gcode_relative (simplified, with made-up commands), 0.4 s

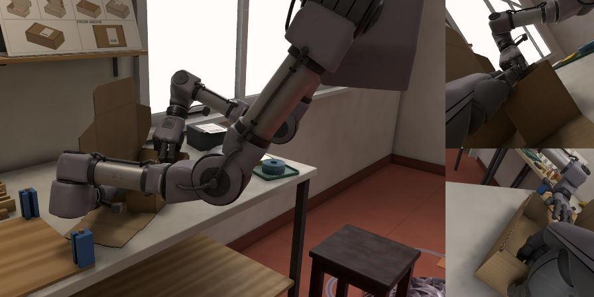R 489 -143 49, 3 1 -100, -2 100 1, 24, tips 15 34 123, 23 72 124, 5 73 123, -12 44 56, -28 40 51. L 510 74 16, -5 -59 -81, -10 81 -58, 29, tips 55 -104 74, 30 -143 97, 5 -154 102, -20 -145 97, -44 -120 88. Base. Camera 10 912 472, 28 -91 -31, -95 -30 3

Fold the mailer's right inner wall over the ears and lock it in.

T1 G91 G1 X0.3 Y-0.5 Z0.3 A0.0 B0.0 C0.0 S9.2
T1 M100 (middle) 0.0 1.1 0.0
T2 G91 G1 X0.4 Y0.2 Z1.8 A0.0 B0.0 C0.0 S29.4
T2 M100 (little) -0.8 -3.1 -4.0
